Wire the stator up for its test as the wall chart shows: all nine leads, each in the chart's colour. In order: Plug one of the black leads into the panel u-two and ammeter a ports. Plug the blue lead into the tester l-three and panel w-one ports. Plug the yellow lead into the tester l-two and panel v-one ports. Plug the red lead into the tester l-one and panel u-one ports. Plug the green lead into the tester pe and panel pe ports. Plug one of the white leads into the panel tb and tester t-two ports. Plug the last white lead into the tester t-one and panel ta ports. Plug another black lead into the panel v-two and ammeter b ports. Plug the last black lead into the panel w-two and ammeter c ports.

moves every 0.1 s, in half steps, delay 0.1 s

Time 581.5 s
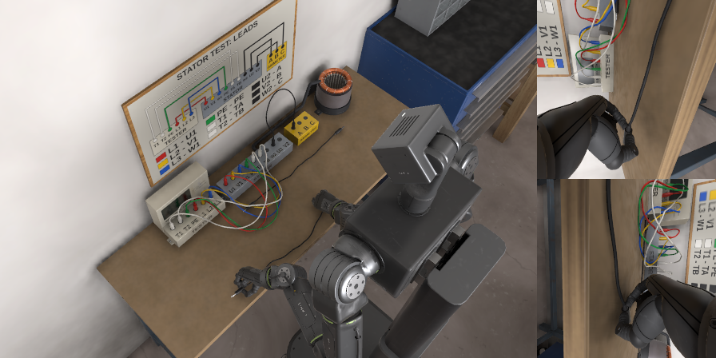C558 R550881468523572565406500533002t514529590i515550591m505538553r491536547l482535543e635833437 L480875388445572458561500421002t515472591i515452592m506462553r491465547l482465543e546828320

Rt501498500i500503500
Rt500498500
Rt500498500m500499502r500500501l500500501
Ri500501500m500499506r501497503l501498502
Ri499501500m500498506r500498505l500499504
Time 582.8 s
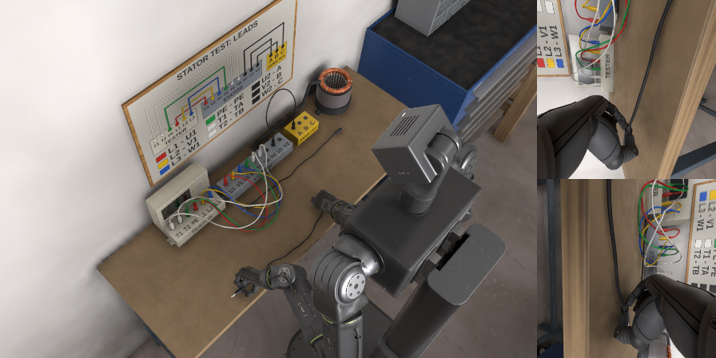C558 R550881468523572565406500533007t514526590i515553592m505537562r492535554l482533548e635833437 L480875388445572458561500421002t515472591i515452592m506462553r491465547l482465543e546828320

Rt500497500i500497500
Rt501503498i501494497m500500499r500500499l500500499
Rt502511494i503488493m500500497r500500497l500500498
Rt502517490i503485489
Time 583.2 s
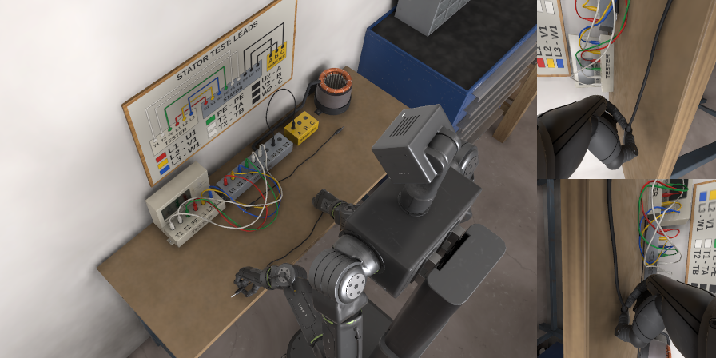C558 R550881468523572565406500533003t514527590i515549592m505536562r492534556l482533550e635833437 L480875388445572458561500421002t515472591i515452592m506462553r491465547l482465543e546828320

Rm500500497l501500498
Rt503517491i499485490m500500497r500500498l501500498
Ri501484490r500500498
R500494500t503513493i501487493m500500497r500500498l500500498
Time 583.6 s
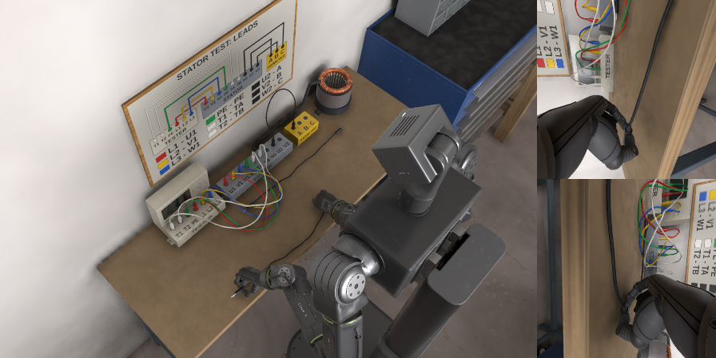C558 R550881468523572565406500533001t514529590i517548591m505536559r492534553l482533548e635833437 L480875388445572458561500421002t515472591i515452592m506462553r491465547l482465543e546828320

R500486500t502508495i501492495r500500498l500500498
R500476500t502508496i501492496m500500497r500500498
R498468497r500500498l500500498
R496470495m500500498r500501498l500501498
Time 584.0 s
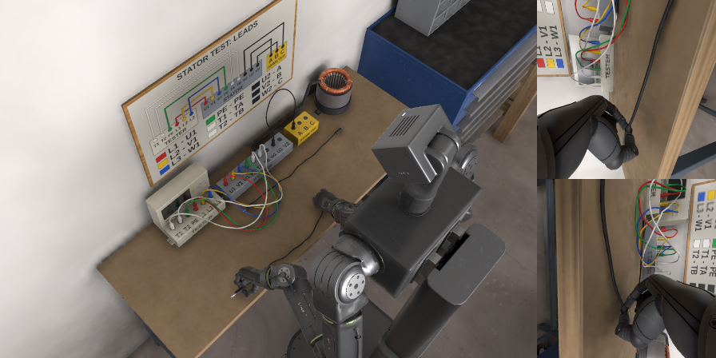C558 R550879468523572565406500533002t514528590i515548592m505536555r492534550l482533545e635833437 L480875388445572458561500421002t515472591i515452592m506462553r491465547l482465543e546828320

R498480497
hold
Rm500501499r500501499l500501499
hold
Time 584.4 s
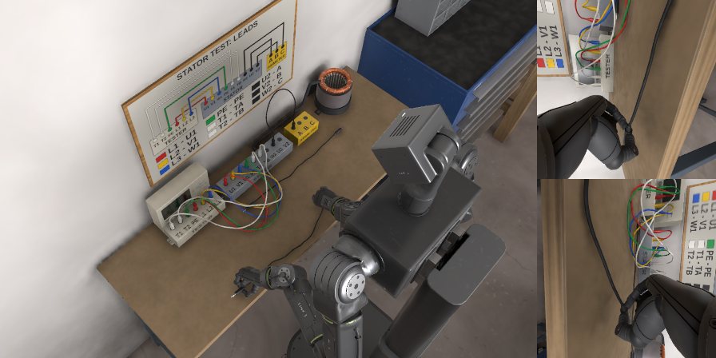C558 R549875468523573565406500533002t515528591i515548592m505536553r492534548l482534543e635833437 L480875388445572458561500421002t515472591i515452592m506462553r491465547l482465543e546828320

hold
R496476505494502515500 L506476521515502496500
R490454510488504527500i501493496r499501499 L513454543529504492500
R488440514484508538500 L517438558541506491500
R488438517483508541500 L518436562543508490500
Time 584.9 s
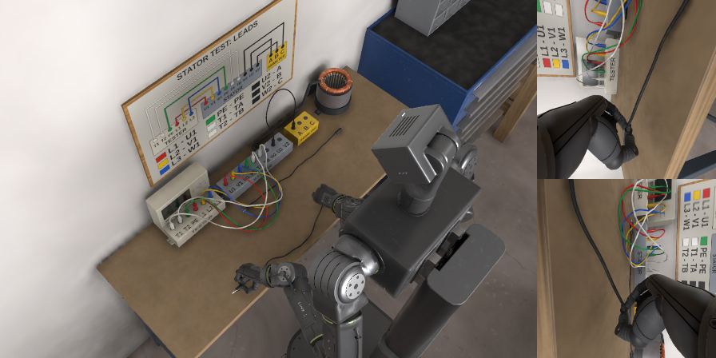C558 R548872468518576562406494534002t515528591i515548592m505537553r492535547l482535542e637832437 L481872392446577465560505420002t515472591i515452592m506462553r491465547l482465543e546828320

R488436517483508541500t502510495i502492495 L516436563543508490500
R487436515483508541500i502491495e520490513 L515438562543508490500
R487438515483508541500t502511494i502490494 L516438561544506491500
R487438515483508541500t502512493 L516438561544506491500e493504508
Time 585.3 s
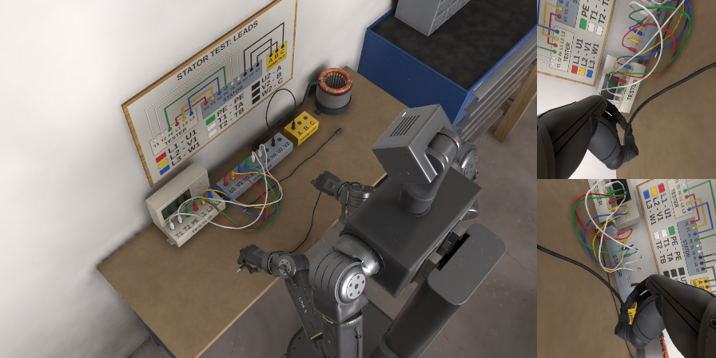C558 R545862471503584554411477540002t515528591i516548592m505537553r491536547l482535542e640830439 L484862403450585486557520421002t515472591i515452592m506462553r491465547l482465543e546829321

R488438517483508541500t502513493i502489493 L516438561544506491500t501481488r500499499
R488438517483508541500 L516438561543508490500
R487438515485508539500 L516440561543508490500
R488442514487508538500 L514442557541508491500
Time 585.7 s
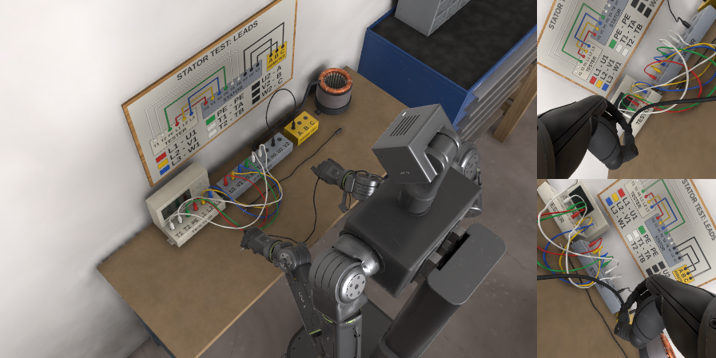C558 R542851474484588545421461548002t515528591i515548592m505537553r491536547l482535542e643829440 L487851415455589511556538427002t515472591i515452592m506462553r491464547l482465543e545830323

R492460509490506526500t501514492i502488493 L509460538528504494500
L505480519515502496500
R498494501i502488492
R500498500501500502500
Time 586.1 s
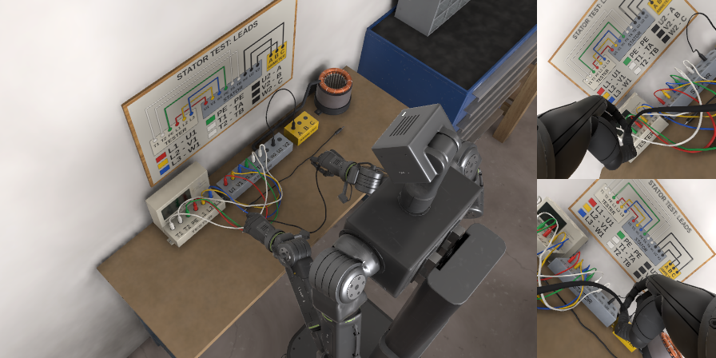C558 R540842476468586539433450555002t515529590i517548592m505537553r491536547l482535542e644829439 L489842424461586531556550434002t513471591i515452592m506462553r491464547l482465543e545831326

L500500497
Rt503511494i502489493
Rt502508496i501492496
hold
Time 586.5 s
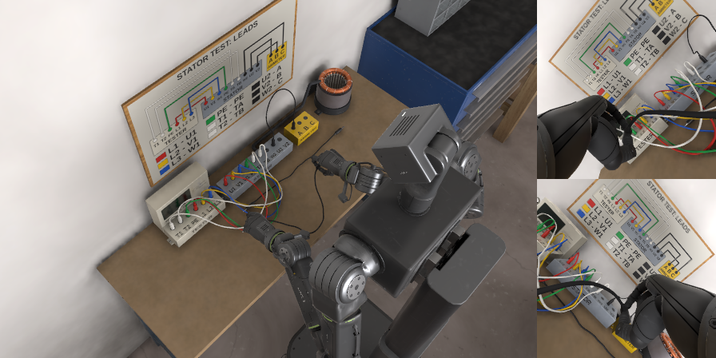C558 R540842476467586539433450555002t514529590i515549592m505537553r491536547l482535542e644829439 L489842425461586533556550434002t512471591i515452592m506462553r491464547l482465543e545831326

B501496500
B502488500
B504477500
B507465500
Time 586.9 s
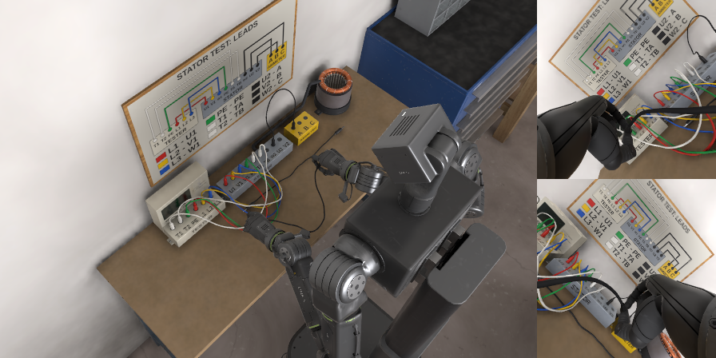C558 R540842476467586539433449555002t515528591i515548592m505537553r491536547l482535542e645829441 L490842425461586533556550434002t512471590i515452592m506462553r491464547l482465543e546831328

B509456500
Lt505482488 B510449500
B510443499
B511439499
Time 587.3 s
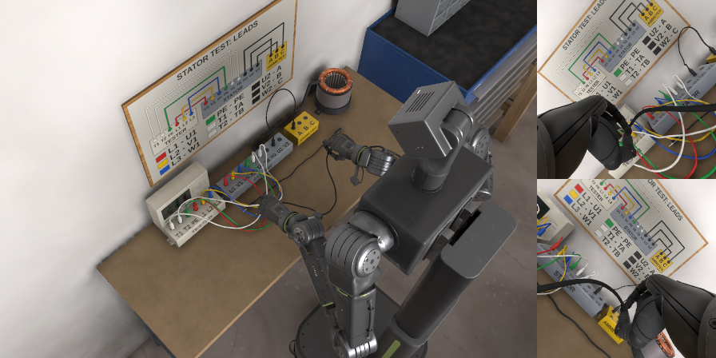C558 R551842493467586539433450555002t515528591i515548592m505537553r491536547l482535542e655828456 L501842442461586533556550434002t512471590i515452592m506462553r491464547l482465543e556831343

B511439500
B511440500
B511443500
B510448500
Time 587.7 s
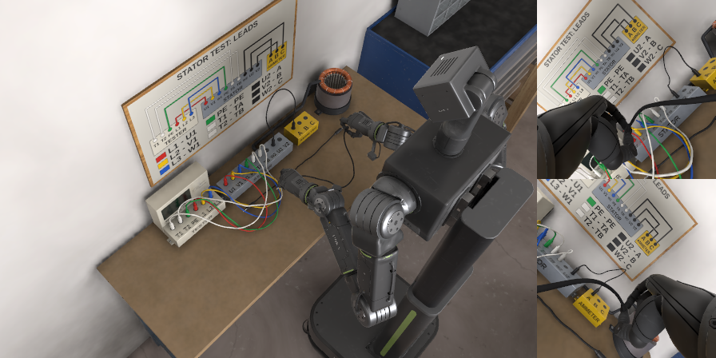C558 R564842512467586539433450555002t515528591i515548592m505537553r491536547l482535542e670829478 L514842461461586533556550434002t514471591i515452592m506462553r491464547l482465543e571831365

B508456500
B507465500
B505476500
B502487500
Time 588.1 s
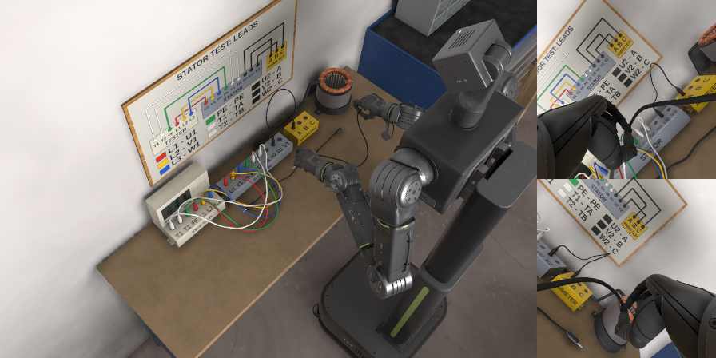C558 R578842532467586539433450555002t515528591i515548592m505537553r491536547l482535542e681829494 L527842481461586532556550434002t514471591i515452592m506462553r491464547l482465543e582831382

hold
hold
hold
hold
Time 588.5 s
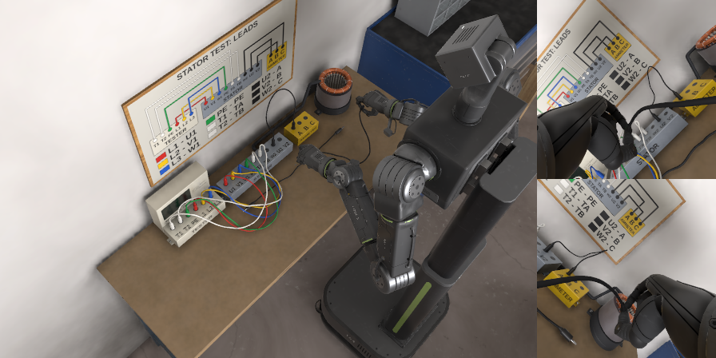C558 R579842534467586539433450555002t515528591i515548592m505537553r491536547l482535542e683829497 L529842483461586533556550434002t514471591i515452592m506462553r491464547l482465543e584831384

hold
hold
hold
hold
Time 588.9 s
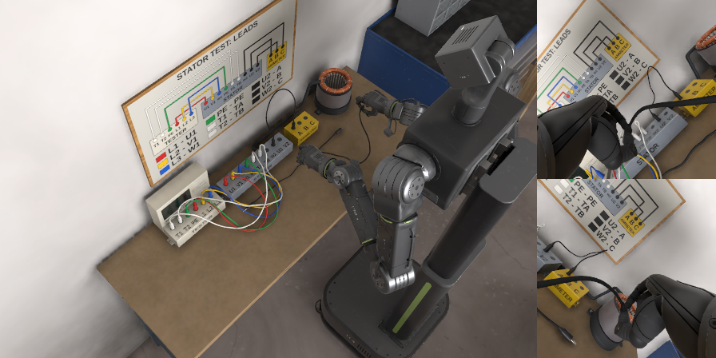C558 R579842535467586539433450555002t515528591i515548592m505537553r491536547l482535542e683829497 L529842484461586532556550434002t514471591i515452592m506462553r491464547l482465543e584831384

R477498503492498509500 L495500509505508491500
R455498507485498519500 L489498521510518480500
R437500511478496524500 L482494532514524472500
R435500510477498526500t501510494i502491495 L477490536513526467500
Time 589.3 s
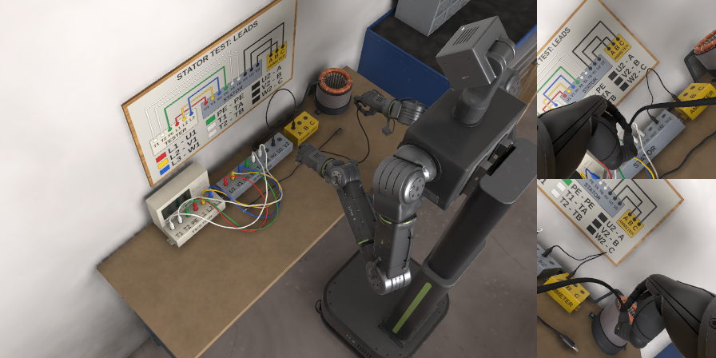C558 R576842535462586535435449556002t515528591i515548592m505537553r491536547l482535542e681830498 L528842485467587536556549433002t514471590i515452592m506462553r491464547l482465543e579831384

R435498510476498524500t501512493i503489494 L476482541511526469500
R438496508473502524500t501514492i503488492 L477474543508526468500
R441496508470504520500t501516491i503486491 L477468546507524467500
R442496507469506516500t502517489i504485489 L478468547506524465500
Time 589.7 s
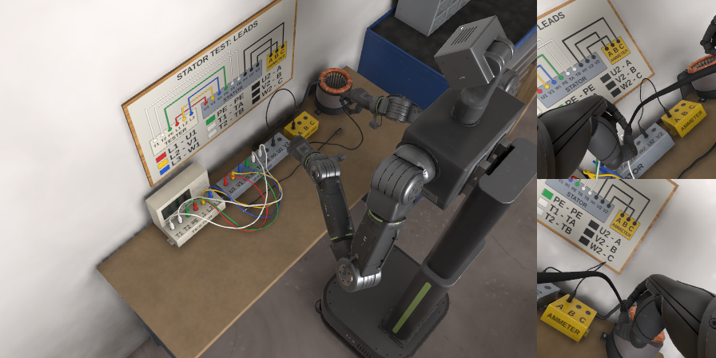C558 R563842536449583522443449564002t515528590i515548592m505537553r491536547l482535542e671833499 L525839493491588546553543427002t514471590i515452592m506462553r491464547l482465543e559830385

R444494506469508512500t502518489i504484489 L478468550504526466500
R445494504467508510500e436508509 L478470550503526468500
R447492503467510510500e441504518 L478474550500524467500
R448492505469510509500e444500529 L479480552499524466500
